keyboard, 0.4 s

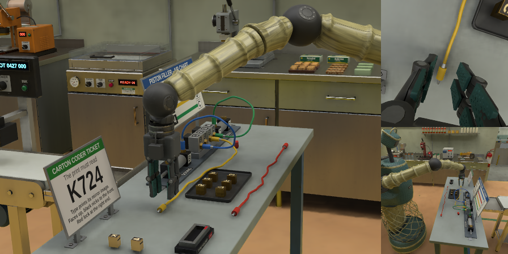R -86 561 1429, 0 100 0, 93 0 -36, 35. Camera 617, -1 27 96, 100 3 0

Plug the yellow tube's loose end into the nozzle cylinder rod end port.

> a2 f28 s1 q1 x7
